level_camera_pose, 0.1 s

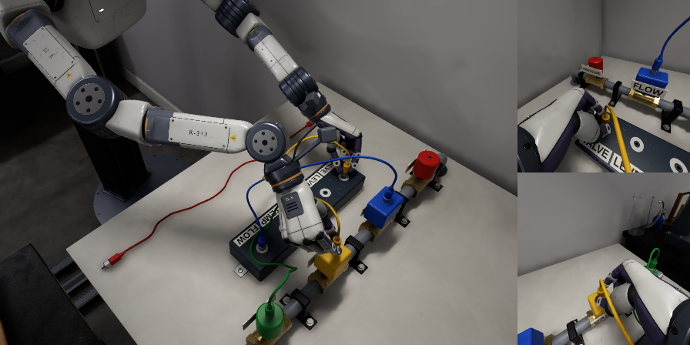R 138 639 370, 60 80 -8, -7 -5 -100, 3, tips 15 34 124, 17 58 126, 7 45 62, -10 43 56, -22 42 51. L 207 726 627, 5 80 -60, -100 5 -3, 2, tips 15 -35 124, 16 -59 126, 7 -45 62, -10 -43 56, -22 -42 51. Base. Camera 807, 0 76 64, 100 0 0
R534660343560580492493495400003t500500500i500500500m500500500r500500500l500500500 L552681407505580440400505497002t500500500i500500500m500500500r500500500l500500500 B500500500

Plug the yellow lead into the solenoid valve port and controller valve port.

R535662342559580492493496400000t502527489i503472486m500499501r500499500l501500501 L552684407505580441400504497000t503472488i506529486r500501500l501501500
